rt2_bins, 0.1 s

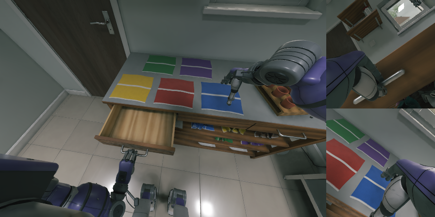R 489 -209 1003, 0 0 -100, 100 -1 0, 96, tips 15 -12 123, 21 105 124, 4 106 125, -12 107 121. L 242 176 714, 82 -1 -57, -57 1 -82, 7, tips 14 -36 124, 18 -57 125, 4 -58 125, -13 -59 122. Base. Head 8 56. Camera 142 10 1339, 55 8 -83, 14 -99 0

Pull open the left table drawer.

0 128 128 128 128 128 128 0 128 128 128 128 128 128 128 128 128 128 128 128 128 128 128 128 128 128 232 128 129 128 128 127 128 128 127 128 128 127 128 128 128 128 128 128
